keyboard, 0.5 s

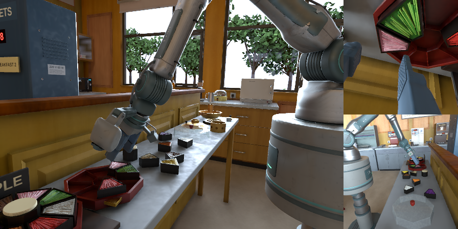R -174 223 608, -51 83 22, -42 -2 -91, 65. Base. Camera 309, 0 15 99, 100 -3 0

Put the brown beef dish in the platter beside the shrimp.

> d27 w35 k2 e20 j1 z4
